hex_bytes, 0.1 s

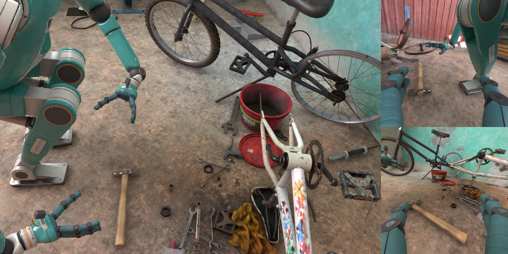R -271 833 446, 80 9 60, 60 -16 -78, 126, tips 0 -75 146, 12 74 147, -12 74 147. L -248 796 849, -26 13 -96, -96 -13 24, 126, tips 0 75 145, 12 -74 147, -12 -74 147. Camera 1002, 4 71 70, 100 -6 0

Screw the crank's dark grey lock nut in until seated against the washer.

7D17F88018008008000008008008008008008008008008007D07EF80B800800800000800800800800800800800800800
